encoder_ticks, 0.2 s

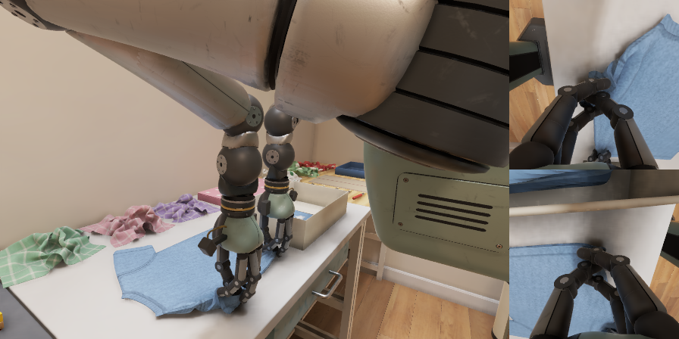R joints 110 27 -124 129 -60 -1 6, 380 -129 25, -1 -1 -100, -100 -1 1, 0, tips 0 5 141, 23 -14 139, 0 17 152, -23 -15 139. L joints 108 19 -117 132 -64 -1 19, 342 78 35, -1 0 -100, 100 0 -1, 0, tips 0 -6 140, 23 14 139, 0 -20 151, -23 14 139. Torso joints 649. Base. Camera 66 456 352, 54 -82 -19, -83 -55 5
3304,2355,633,3520,1364,2042,2118,0,0,5,141,23,-14,139,0,17,152,-23,-15,139,3274,2265,717,3555,1324,2038,2268,0,0,-6,140,23,14,139,0,-20,151,-23,14,139,649,0,0,2048

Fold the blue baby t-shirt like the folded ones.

3301,2353,632,3522,1364,2038,2121,0,0,22,129,23,-14,139,0,-16,137,-23,-15,139,3263,2260,712,3563,1325,2020,2280,0,0,-22,128,23,13,139,0,11,138,-23,14,139,649,0,0,2048
